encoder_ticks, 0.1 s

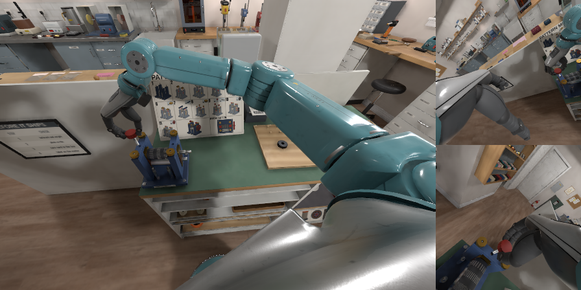R joints 94 17 -78 78 90 -64 -7, 541 28 1080, 0 0 -100, 38 93 0, 25, tips 15 26 124, 24 67 125, 7 67 125. L joints 120 48 -57 109 89 -115 59, 413 230 1322, 0 0 -100, -100 0 0, 96, tips 15 12 123, 21 -106 124, 4 -106 125. Torso joints 327. Base. Head -30 48. Camera 130 -39 1381, 58 -34 -74, -50 -87 0
3122,2237,1165,2937,3072,1317,1964,25,15,26,124,24,67,125,7,67,125,3417,2589,1402,3291,3063,740,2719,96,15,12,123,21,-106,124,4,-106,125,327,0,0,2048,1707,2593

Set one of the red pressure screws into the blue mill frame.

3120,2240,1165,2942,3071,1318,1965,10,16,36,122,23,63,124,7,61,123,3417,2589,1401,3291,3062,739,2720,96,15,12,123,21,-106,124,4,-106,125,327,0,0,2048,1707,2593
